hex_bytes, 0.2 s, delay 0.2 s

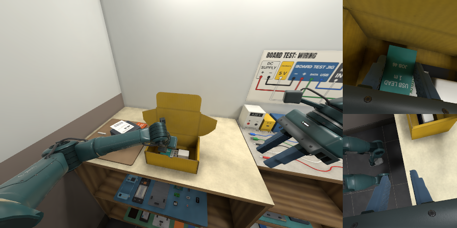R 247 244 200, -49 86 10, 22 1 98, 35. L -20 439 415, 12 85 51, 98 0 -22, 46. Base. Camera 470, 0 51 86, 100 0 0

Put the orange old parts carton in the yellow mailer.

800800800800800800AE884980378B8008008007B0800800800
